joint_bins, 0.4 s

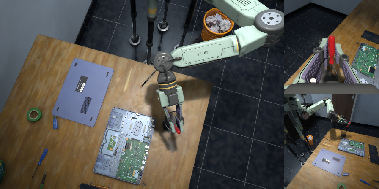R joints -10 109 90 120 135 89 77, 697 -376 200, 85 -21 -48, -22 -98 3, 13. Torso joints 585. Camera 737 -540 1067, -23 12 -97, 47 88 0

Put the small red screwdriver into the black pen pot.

118 130 131 138 139 122 130 20 128
